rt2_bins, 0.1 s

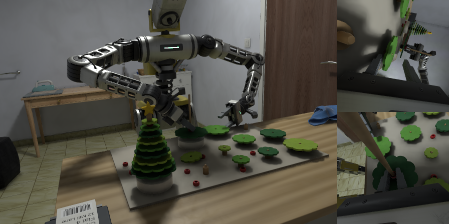R 401 -60 84, 0 71 -71, 100 0 0, 18. L 334 132 53, 33 -90 -28, 9 -26 96, 58. Base. Camera 1219 -460 377, -91 34 -24, 37 93 -6

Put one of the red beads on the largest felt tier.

0 128 128 127 128 128 128 188 128 128 128 128 128 128 214 128 128 128
